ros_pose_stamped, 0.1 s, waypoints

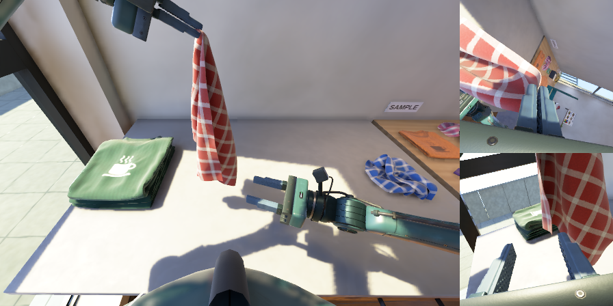R 386 -64 971, 36 93 -6, 93 -36 0, 55. L 511 67 1293, 41 -77 -49, 24 -43 87, 2. Base. Head 0 41. Camera 113 0 1335, 75 0 -66, 0 -100 0
right_pose: {position: {x: 0.3863, y: -0.0637, z: 0.9708}, orientation: {x: -0.600, y: -0.410, z: -0.567, w: 0.388}}
right_gripper: {position: 0.0547}
left_pose: {position: {x: 0.5112, y: 0.0668, z: 1.2934}, orientation: {x: 0.837, y: 0.212, z: 0.120, w: 0.489}}
left_gripper: {position: 0.0025}
base: {forward: 0.0000, left: 0.0000, turn_left: 0.000}
head: {pan: -0.001, tilt: 0.722}

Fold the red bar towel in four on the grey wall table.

right_pose: {position: {x: 0.3926, y: -0.0585, z: 0.9681}, orientation: {x: -0.599, y: -0.416, z: -0.564, w: 0.388}}
left_pose: {position: {x: 0.5106, y: 0.0672, z: 1.2934}, orientation: {x: 0.839, y: 0.206, z: 0.116, w: 0.490}}
left_gripper: {position: 0.0019}
base: {forward: 0.0000, left: 0.0004, turn_left: 0.000}
head: {pan: -0.001, tilt: 0.735}
